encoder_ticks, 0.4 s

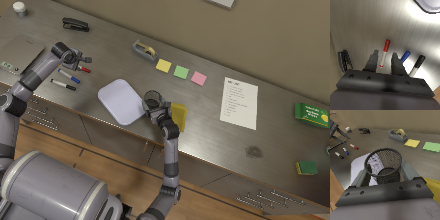R joints 42 18 -20 98 -131 63 -11, 607 -109 119, 70 62 -36, 66 -75 -1, 79. L joints 86 30 -65 53 -114 83 -69, 670 302 92, 41 -2 -91, -91 -2 -41, 38. Torso joints 350. Camera 87 -186 1089, 46 0 -89, 32 -93 16
2525,2253,1824,3167,562,2761,1926,79,3026,2388,1304,2654,750,2990,1258,38,350

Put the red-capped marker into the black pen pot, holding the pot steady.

2598,2137,1739,3050,596,2739,1856,74,3026,2389,1304,2654,750,2990,1258,38,350
